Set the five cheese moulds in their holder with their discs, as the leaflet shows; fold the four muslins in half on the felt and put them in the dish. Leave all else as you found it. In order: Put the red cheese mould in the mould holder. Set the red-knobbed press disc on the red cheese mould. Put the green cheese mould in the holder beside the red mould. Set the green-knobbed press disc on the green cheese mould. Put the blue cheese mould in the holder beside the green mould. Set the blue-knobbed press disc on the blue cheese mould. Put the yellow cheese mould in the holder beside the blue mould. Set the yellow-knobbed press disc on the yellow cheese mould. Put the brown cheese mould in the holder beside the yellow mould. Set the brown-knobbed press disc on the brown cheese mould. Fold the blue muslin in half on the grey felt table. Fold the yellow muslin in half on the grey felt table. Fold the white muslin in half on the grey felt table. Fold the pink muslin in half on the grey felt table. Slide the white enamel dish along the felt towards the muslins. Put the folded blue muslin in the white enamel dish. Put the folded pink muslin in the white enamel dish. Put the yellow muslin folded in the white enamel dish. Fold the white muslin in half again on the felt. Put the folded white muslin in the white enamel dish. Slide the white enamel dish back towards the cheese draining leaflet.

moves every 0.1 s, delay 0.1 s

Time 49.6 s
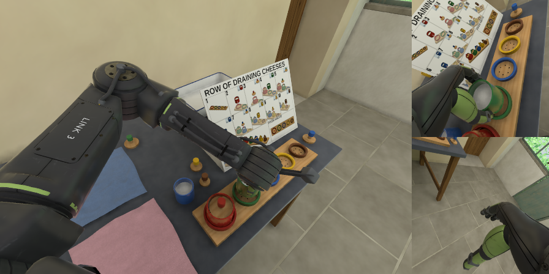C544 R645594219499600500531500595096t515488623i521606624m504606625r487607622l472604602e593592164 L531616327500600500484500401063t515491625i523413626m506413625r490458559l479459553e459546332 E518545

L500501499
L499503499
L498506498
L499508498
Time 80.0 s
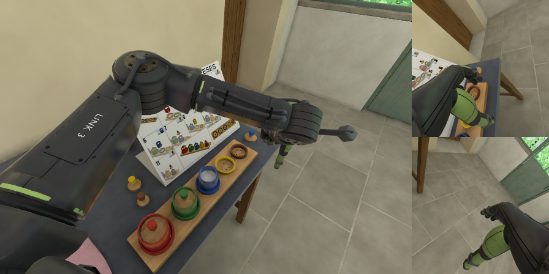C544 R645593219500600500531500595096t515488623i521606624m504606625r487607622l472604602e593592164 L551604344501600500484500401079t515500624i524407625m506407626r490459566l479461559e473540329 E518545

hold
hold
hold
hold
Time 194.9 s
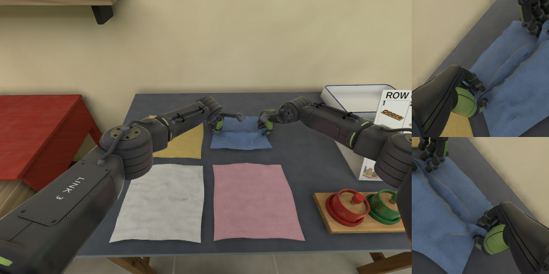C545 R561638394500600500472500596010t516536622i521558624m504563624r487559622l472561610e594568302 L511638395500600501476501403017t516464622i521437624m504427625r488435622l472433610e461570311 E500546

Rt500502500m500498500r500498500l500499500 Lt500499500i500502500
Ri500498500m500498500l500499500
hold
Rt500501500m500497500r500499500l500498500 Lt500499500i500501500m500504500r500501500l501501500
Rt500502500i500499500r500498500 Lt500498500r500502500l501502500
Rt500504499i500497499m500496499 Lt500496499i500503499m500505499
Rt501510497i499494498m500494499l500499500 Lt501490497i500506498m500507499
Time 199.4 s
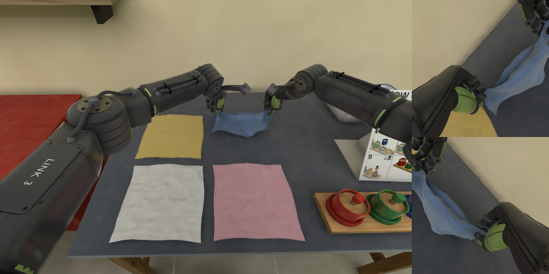C545 R561612394500600500472500596000t515541623i520555626m504555625r487549622l472551610e599555301 L511613394500600500476500403000t516455622i521442626m504440624r488445622l472444609e452556314 E500546

Lm501503499r500501500
R499498499
Lt501489495i500513496
hold
Lm500504499
Lt501488495l500501500
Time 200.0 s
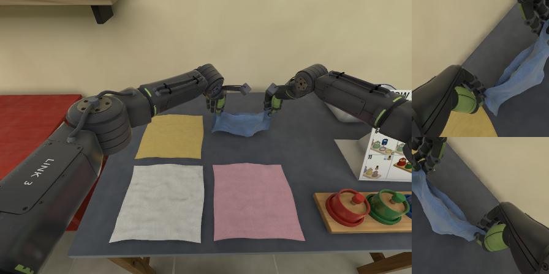C545 R561612394500600500472500596000t515541623i520555626m504555625r487549622l472551610e599555301 L511613394500600500476500403000t516455622i522443626m504441624r488446622l472444609e452556314 E500546

Lr500501500
Li498513495m500503499
R499499500 L498499500
R500500506 L498500505
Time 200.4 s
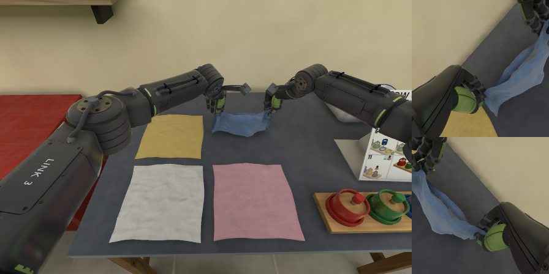C545 R561612394500600500472500596000t515541623i520555626m504555625r487549622l472551610e599555301 L511613394500600500476500403000t515455622i522443626m504442624r488447622l472445609e452556314 E500546

R501501510 L497502509t502487495
R502503510 L496504509
R502506506 L496506504
R501508497 L497509495m500504499l500501500
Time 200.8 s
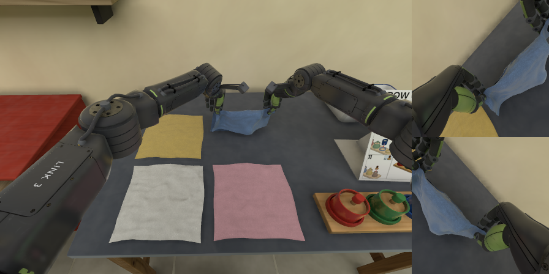C545 R561613398500600500472500596000t515541623i520555626m504555625r487549622l472551610e595556303 L510615398500600500476500403000t515455622i521442626m504441625r488447622l472445609e457557313 E500546

R501509489 L497511487
R501510483e512501492 L496511482r500501500
R501511480e514500491 L496510480i499514495e481509501
R502511481 L497510481
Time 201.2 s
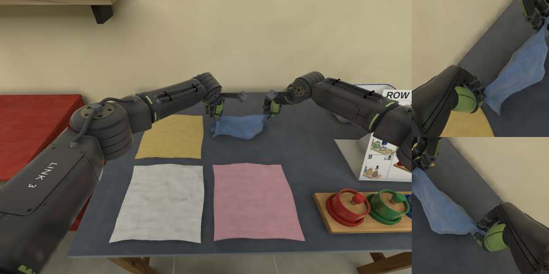C545 R562618394500600500472500596000t515541623i520555625m504555625r487549622l472551610e598557301 L510619393500600500476500403000t515455622i521442626m504442625r488448622l472446609e452559314 E500546

R502511482 L497510483
R501510482 L497510484t502487494
R501510482 L497510483
R501509482 L497510483
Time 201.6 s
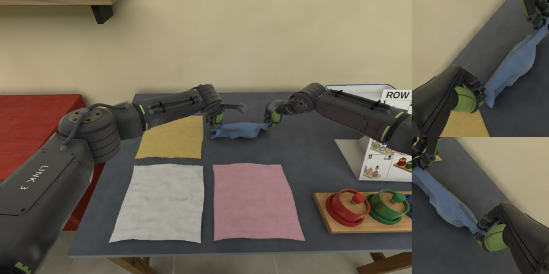C545 R562623387500600500472500596000t515541623i520555625m504555625r487549622l472551610e603558297 L510624386500600500476500403000t515455622i522442626m504443625r488448622l472446609e445562314 E500546

R501509481 L498509482
R501509481 L498509482
R500509482 L498509482
R500508482 L497509483
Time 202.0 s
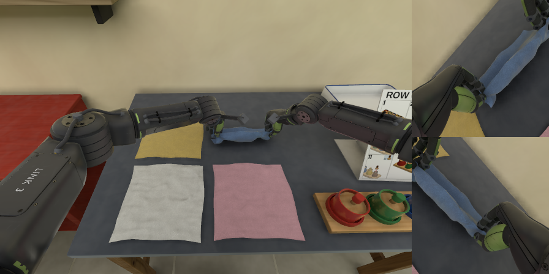C545 R562627380500600501472499596000t515541623i520555625m504555625r487549622l472551610e608560293 L510628379500600500476500403000t515455622i522442626m504443625r488448622l472446609e441564314 E500546

R500508481 L497508483
R501508481 L498508482e494502499
R501508481 L498508482
R501508481e507500492 L498507483
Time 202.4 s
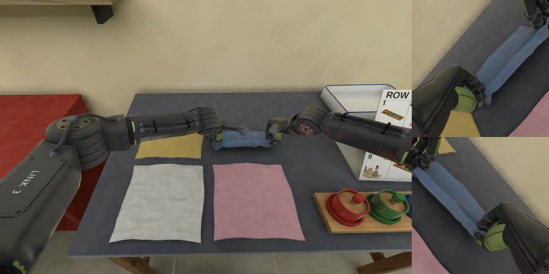C545 R562631372500600501472499596000t515541623i520555625m504555625r487549622l472551610e612561289 L510632372500600500476500403000t515455622i522442626m504443625r488448622l472446609e437566313 E500546

R501507482 L498507483
R501504486500500500500 L498505486
R500503489 L497504490
R500501494 L497502495
